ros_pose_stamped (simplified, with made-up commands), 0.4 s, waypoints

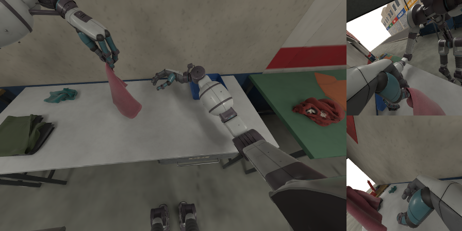R 726 36 1022, -41 85 -33, 90 43 -1, 45, tips 22 26 153, 30 91 155, 6 91 154. L 636 205 1227, -3 -13 -99, 40 91 -13, 0, tips 21 -48 153, 31 -66 156, 7 -56 151. Base. Head -6 54. Camera 157 -7 1486, 58 -6 -81, -10 -100 0
right_pose: {position: {x: 0.7264, y: 0.0358, z: 1.0223}, orientation: {x: -0.436, y: -0.690, z: -0.305, w: 0.491}}
right_gripper: {position: 0.0446}
right_thumb: {thumb_x: 0.0216, thumb_y: 0.0258, thumb_z: 0.1534}
right_index: {index_x: 0.0300, index_y: 0.0906, index_z: 0.1545}
right_middle: {middle_x: 0.0060, middle_y: 0.0910, middle_z: 0.1543}
left_pose: {position: {x: 0.6356, y: 0.2054, z: 1.2271}, orientation: {x: -0.204, y: -0.977, z: 0.068, w: 0.001}}
left_gripper: {position: 0.0000}
left_thumb: {thumb_x: 0.0206, thumb_y: -0.0477, thumb_z: 0.1535}
left_index: {index_x: 0.0308, index_y: -0.0658, index_z: 0.1559}
left_middle: {middle_x: 0.0069, middle_y: -0.0558, middle_z: 0.1508}
base: {forward: 0.0000, left: 0.0000, turn_left: 0.000}
head: {pan: -0.100, tilt: 0.951}

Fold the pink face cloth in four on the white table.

right_pose: {position: {x: 0.7300, y: 0.0516, z: 1.0283}, orientation: {x: -0.424, y: -0.685, z: -0.310, w: 0.505}}
right_gripper: {position: 0.0450}
right_thumb: {thumb_x: 0.0217, thumb_y: 0.0245, thumb_z: 0.1534}
right_index: {index_x: 0.0300, index_y: 0.0908, index_z: 0.1545}
right_middle: {middle_x: 0.0060, middle_y: 0.0909, middle_z: 0.1544}
left_pose: {position: {x: 0.6296, y: 0.2060, z: 1.2251}, orientation: {x: -0.294, y: -0.954, z: 0.056, w: 0.013}}
left_thumb: {thumb_x: 0.0264, thumb_y: -0.0864, thumb_z: 0.1349}
left_index: {index_x: 0.0275, index_y: -0.0358, index_z: 0.1412}
left_middle: {middle_x: 0.0071, middle_y: -0.0503, middle_z: 0.1475}
base: {forward: 0.0000, left: 0.0001, turn_left: 0.000}
head: {pan: -0.097, tilt: 0.949}
